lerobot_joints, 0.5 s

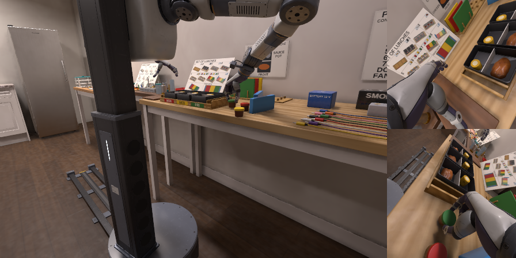R joints 59 78 -92 120 91 -33 -38, 382 -251 905, 0 0 -100, 36 93 0, 24, tips 15 20 124, 15 72 125, 6 45 63, -10 42 56, -22 42 51. L joints 61 77 -71 113 84 -47 -5, 497 300 1011, 0 0 -100, -77 64 0, 96, tips 15 32 110, 21 -124 113, 4 -124 114, -12 -124 110, -28 -117 92. Torso joints 782. Base. Camera -542 -670 1069, 77 56 -30, 58 -82 -4
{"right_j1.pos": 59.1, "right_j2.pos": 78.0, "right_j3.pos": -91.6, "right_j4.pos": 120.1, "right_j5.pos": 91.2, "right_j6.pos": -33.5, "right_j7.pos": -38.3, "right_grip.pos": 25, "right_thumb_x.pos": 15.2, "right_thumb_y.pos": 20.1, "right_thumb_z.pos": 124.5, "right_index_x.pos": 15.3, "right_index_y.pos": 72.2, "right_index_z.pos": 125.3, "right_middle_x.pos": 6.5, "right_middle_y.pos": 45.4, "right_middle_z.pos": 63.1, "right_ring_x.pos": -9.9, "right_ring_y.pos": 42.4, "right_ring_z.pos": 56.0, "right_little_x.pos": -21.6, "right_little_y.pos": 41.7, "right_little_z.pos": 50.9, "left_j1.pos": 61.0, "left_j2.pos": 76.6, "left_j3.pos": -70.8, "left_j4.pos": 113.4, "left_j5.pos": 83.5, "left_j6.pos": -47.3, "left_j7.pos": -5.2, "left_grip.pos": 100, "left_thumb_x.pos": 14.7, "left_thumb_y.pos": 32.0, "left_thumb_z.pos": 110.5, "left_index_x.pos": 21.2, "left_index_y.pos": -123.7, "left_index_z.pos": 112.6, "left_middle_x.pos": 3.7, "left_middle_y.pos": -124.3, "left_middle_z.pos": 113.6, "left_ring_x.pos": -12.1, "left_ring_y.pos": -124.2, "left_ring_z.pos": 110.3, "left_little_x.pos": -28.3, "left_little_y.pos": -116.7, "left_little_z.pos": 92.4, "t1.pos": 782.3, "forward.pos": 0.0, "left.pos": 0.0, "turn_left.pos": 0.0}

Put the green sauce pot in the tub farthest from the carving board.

{"right_j1.pos": 64.0, "right_j2.pos": 73.9, "right_j3.pos": -86.0, "right_j4.pos": 129.1, "right_j5.pos": 66.8, "right_j6.pos": -42.1, "right_j7.pos": 7.0, "right_grip.pos": 9, "right_thumb_x.pos": 16.2, "right_thumb_y.pos": 34.8, "right_thumb_z.pos": 122.0, "right_index_x.pos": 17.0, "right_index_y.pos": 57.4, "right_index_z.pos": 122.2, "right_middle_x.pos": 6.5, "right_middle_y.pos": 44.6, "right_middle_z.pos": 63.7, "right_ring_x.pos": -10.0, "right_ring_y.pos": 42.7, "right_ring_z.pos": 55.9, "right_little_x.pos": -21.2, "right_little_y.pos": 41.7, "right_little_z.pos": 50.9, "left_j1.pos": 61.0, "left_j2.pos": 76.5, "left_j3.pos": -70.8, "left_j4.pos": 113.4, "left_j5.pos": 83.5, "left_j6.pos": -47.4, "left_j7.pos": -5.2, "left_grip.pos": 100, "left_thumb_x.pos": 14.9, "left_thumb_y.pos": 26.5, "left_thumb_z.pos": 114.7, "left_index_x.pos": 21.2, "left_index_y.pos": -118.1, "left_index_z.pos": 116.6, "left_middle_x.pos": 3.7, "left_middle_y.pos": -118.7, "left_middle_z.pos": 117.6, "left_ring_x.pos": -12.1, "left_ring_y.pos": -118.4, "left_ring_z.pos": 114.3, "left_little_x.pos": -28.3, "left_little_y.pos": -115.7, "left_little_z.pos": 93.4, "t1.pos": 782.3, "forward.pos": 0.0, "left.pos": 0.1, "turn_left.pos": 0.0}
